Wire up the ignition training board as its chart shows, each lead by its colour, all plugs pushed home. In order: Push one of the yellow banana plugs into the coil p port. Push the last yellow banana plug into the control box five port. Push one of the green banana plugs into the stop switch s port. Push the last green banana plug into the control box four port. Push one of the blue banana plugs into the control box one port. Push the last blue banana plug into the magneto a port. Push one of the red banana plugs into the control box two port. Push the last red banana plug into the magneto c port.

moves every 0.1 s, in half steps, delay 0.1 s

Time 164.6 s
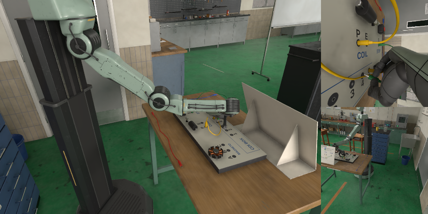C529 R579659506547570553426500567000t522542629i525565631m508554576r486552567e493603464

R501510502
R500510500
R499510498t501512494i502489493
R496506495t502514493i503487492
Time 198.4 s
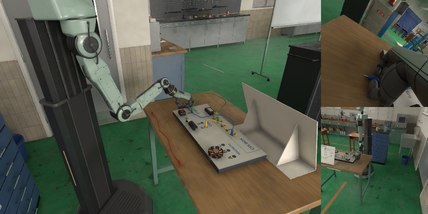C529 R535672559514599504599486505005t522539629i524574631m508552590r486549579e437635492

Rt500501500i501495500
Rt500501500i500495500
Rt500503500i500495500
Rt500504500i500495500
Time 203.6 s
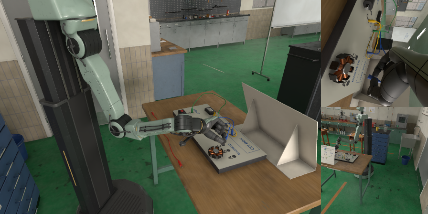C529 R571648431582554480525499597000t523543629i525566632m508554576r486552568e446633453

R548550478498490499500
R538540489
R522522498
R505508503
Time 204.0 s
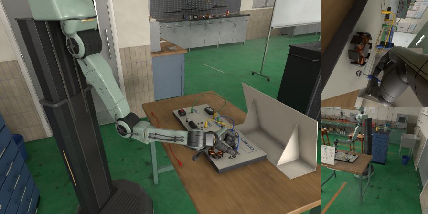C529 R580657428583553483520500598000t523543629i525566632m508554576r486552568e454629449

Rt502517490i503482487
Rt502513493i503486490m500501499r500501499
Rt501509496i501490493m500501498
Rt501508496m500500499
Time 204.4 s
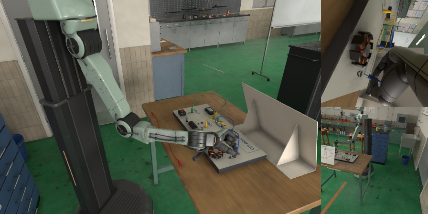C529 R579657428583553483520500598000t523543629i524566632m508555575r486552567e454629449

hold
R504502499
R510506499
R510510499
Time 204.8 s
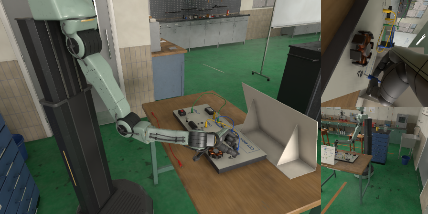C529 R581658428583553483520500598000t523542629i525566631m508554575r486552567e455629449

R504510501
R500508500
R498508501
R492508500t501510495m500500501r500499501
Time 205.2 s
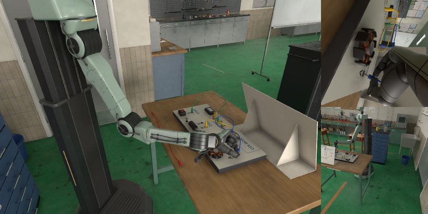C529 R581659428583553483520500598000t523542629i525566631m508554575r486552567e455629448

R486506502t502512494i503488492
R484506501t502515493i503486492
R484506501t502516491i503484490
R489504499t502518490i500482488
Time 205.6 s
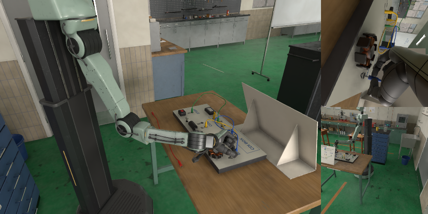C529 R578660428583553483520500598000t521543629i525566632m508554576r486552568e453630449

Rt504520489i504480487
R500502500
hold
R500502500i505479486
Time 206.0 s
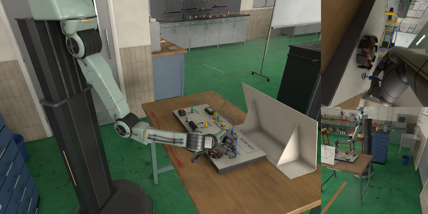C529 R578660428583553483520500598000t520543629i524567633m508554576r486552568e452630449

hold
hold
R500496500
R500484500
R501482502t504518490i504481487r500500499
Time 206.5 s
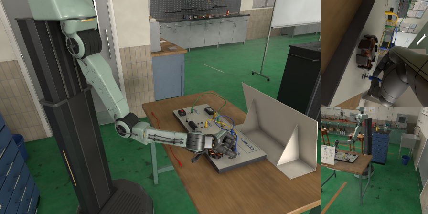C529 R578659428583553483520500598000t520543629i524566633m508554576r486552568e453630449

Rt503514493i503485491m500500499r500501499
R500498500t503510495i503488493
hold
hold
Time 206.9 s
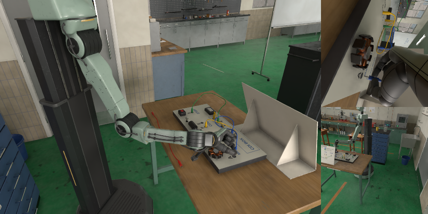C529 R578657428583553483520500598000t521543629i527566633m508554575r486552567e453630449

Rt502511495i499489493m500500501
hold
R502500501t502512494i499488492
R507504504r500499501
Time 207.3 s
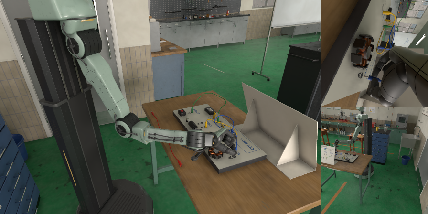C529 R578657428583553483520500598000t521543629i525566633m508554576r486552567e453630449

R512508505
R507508502
R500508500
R498506501
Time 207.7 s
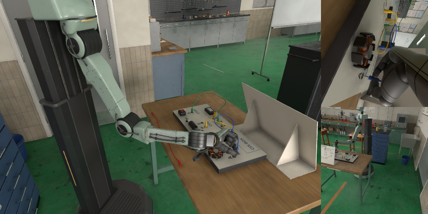C529 R580659429583553483520500598000t521543629i524566632m508554576r486551568e454630449

R498504499
R495504497i503487492
R492504494t503515493i503486491
R489504493t503516491i503484489
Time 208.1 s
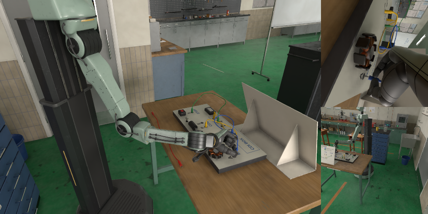C529 R579659429583553483520500598000t521543629i525566632m508554576r486551568e453630449

R492502494t503518490i502483488
R496504499t503519489i503481487
Rt504521488i503479486
R500504500t504521488
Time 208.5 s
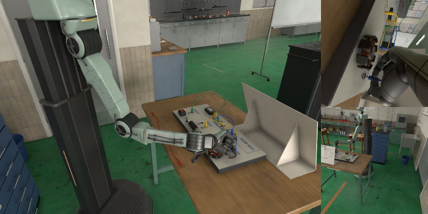C529 R578660428583553483520500598000t521543630i525566633m508554576r486551568e452630449

hold
Ri505479485
hold
R499502498
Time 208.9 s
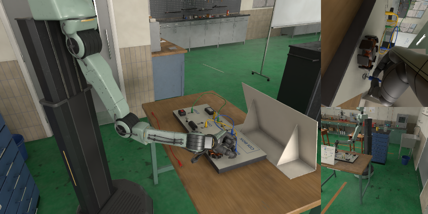C529 R578660428583553483520500598000t520543630i524566633m508554576r486552568e452630449

R499508498
R499512498
R499516498
R499514498
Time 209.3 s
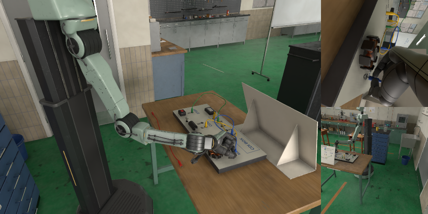C529 R578661428583553483520500598000t520543630i524566633m508554576r486552568e452630449

R499514498
hold
hold
R499504498i505479486
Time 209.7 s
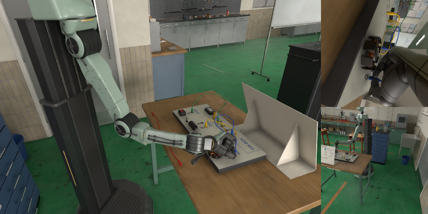C529 R578662428583553483520500598000t520543630i524566633m508554576r486552568e452630449

R501498498t504514492i503487490m500499504r500499503
R505488496502500508500t503504497i501499496m500498509r500499506
R507480494502500514500t502498499i500505498m500499508r500497511
R507474496503500518500t501497499i499506498m500500507
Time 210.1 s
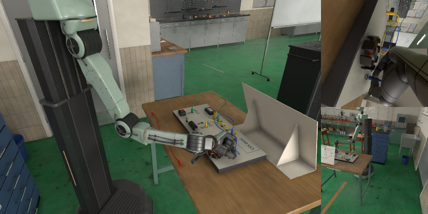C529 R578661428581557483520500598000t523543629i525568632m508552582r486550572e455629448

R505474496503500518500t499496500i499505499m500500507r500499507
R503486497
Rt499500500i500501500m500500503r500500501
Ri500499500
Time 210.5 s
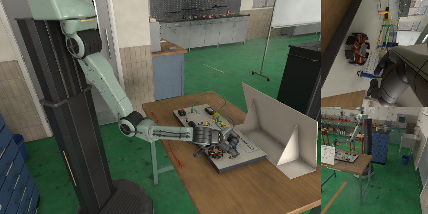C529 R579657427575564484520500598004t522540629i524573630m508552589r486549580e458627446

Rt500503500
Rt500505500i500495500
hold
Rt500503500i500495500
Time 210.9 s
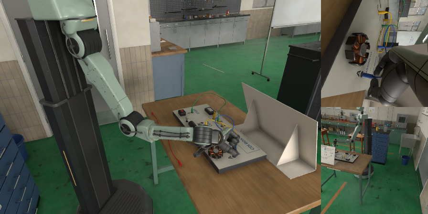C529 R579657427575564484520500598000t522544629i524570631m508552589r486548580e458627446

Rt500503500i500501500
Rt500503500i500501500
Rt500503500
Rt500499500
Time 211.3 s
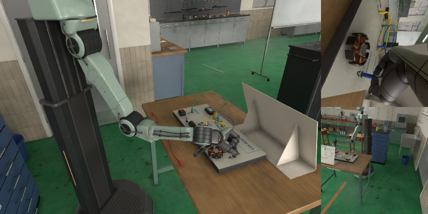C529 R579657427575564484520500598000t522547629i524570631m508552590r486548580e458627447

Rt501506497i501493497m500500498r500500498
Rt502512493i502486493m500499496r500500496
Rt503518489i504482489
Ri504482489m500500496r500500496
R502502499m500500496r500500497
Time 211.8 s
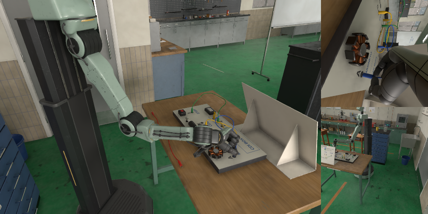C529 R579657427575564484520500598000t522547629i524570631m508552585r486548576e458627447

R501508498m500500496r500500497
R499514498m500500496r500501497
R499520498m500500496r500501497
R499526498501500502500
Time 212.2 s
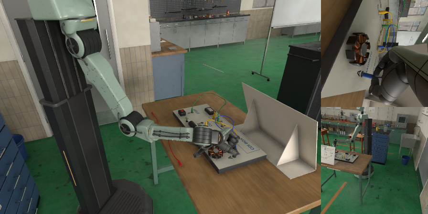C529 R579658427576563484520500598000t521547628i524570631m508552580r486549572e458627446

R500528500m500500497r500501497
R502528499
Rm500501498r500501497
R499520498
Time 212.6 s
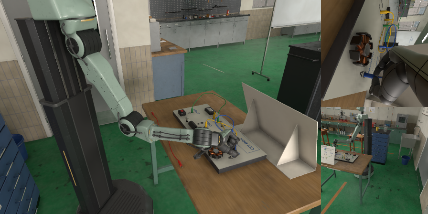C529 R579659427576564484520500598000t520547628i524570631m508553577r486551568e459627446

hold
Ri504481489m500501499r500501499
hold
R500510500
R500500500500500500500i504482489
Rt504511493i503487492m500499503r500499503
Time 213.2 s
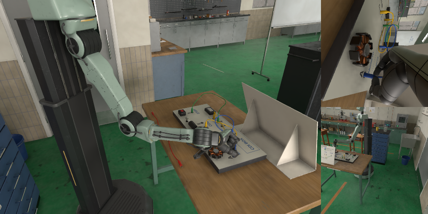C529 R579659427575564485521499598000t521547628i524570631m508554576r486552567e458627446

R502498499t502498498i500499497m500500507r500499506
Rt501489501i499507499m500497510r500496509
Rt501487502i499509500m500499510r500498509
Rt500489501i499509501m499499507
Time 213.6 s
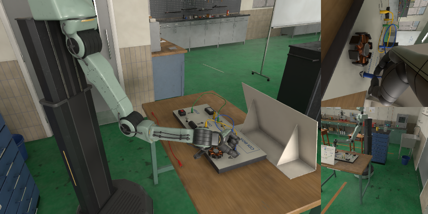C529 R579659427576564484521499598005t522539629i524575630m508551586r486548576e458627446

Rt500496500i499503501m499502507r500500504
Rm499502506
R496498501i500499500
R478482504
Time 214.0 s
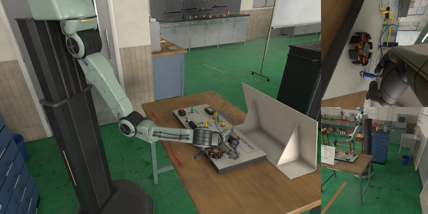C529 R579659427576564484520499598011t522535629i523578631m507553593r486548580e458627446

R459464508
R441446513500502500500m500500499
R432434516502506501500m500500498
R451422510507522502500m501499497
